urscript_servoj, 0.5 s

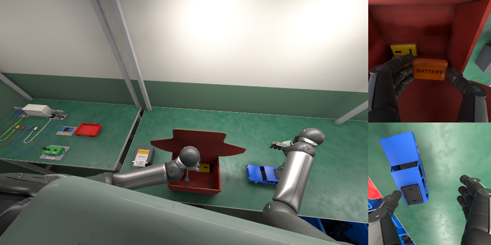R joints 16 9 23 89 7 -106 -29, 512 -457 895, 1 0 -100, 100 -5 1, 113, tips 0 -66 144, 23 65 146, 0 65 147, -23 65 147. L joints 12 22 -64 122 28 -107 -51, 359 47 909, 21 6 -98, -3 100 5, 61, tips 0 40 145, 23 -38 147, 0 -38 147, -23 -38 147. Torso joints 861. Base. Head 12 52. Camera 127 15 1581, 60 13 -79, 21 -98 0
servoj([0.2768, 0.1540, 0.4100, 1.5483, 0.1256, -1.8534, -0.5097]) # right
rq_move(26) # right
set_thumb([0.000, -0.066, 0.144]) # right
set_index([0.023, 0.065, 0.146]) # right
set_middle([0.000, 0.065, 0.147]) # right
set_ring([-0.023, 0.065, 0.147]) # right
servoj([0.2135, 0.3875, -1.1252, 2.1340, 0.4965, -1.8700, -0.8819]) # left
rq_move(132) # left
set_thumb([0.000, 0.040, 0.145]) # left
set_index([0.023, -0.038, 0.147]) # left
set_middle([0.000, -0.038, 0.147]) # left
set_ring([-0.023, -0.038, 0.147]) # left
set_torso([0.861])
set_base([0.000, 0.000, 0.0000])
set_head([0.2142, 0.9077])

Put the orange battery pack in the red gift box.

set_thumb([0.000, -0.066, 0.145]) # right
servoj([0.1753, 0.3471, -1.0403, 2.1176, 0.5508, -1.8760, -0.9144]) # left
rq_move(161) # left
set_thumb([0.000, 0.024, 0.142]) # left
set_index([0.023, -0.029, 0.146]) # left
set_middle([0.000, -0.028, 0.146]) # left
set_ring([-0.023, -0.029, 0.146]) # left
set_base([0.000, 0.000, 0.0004])
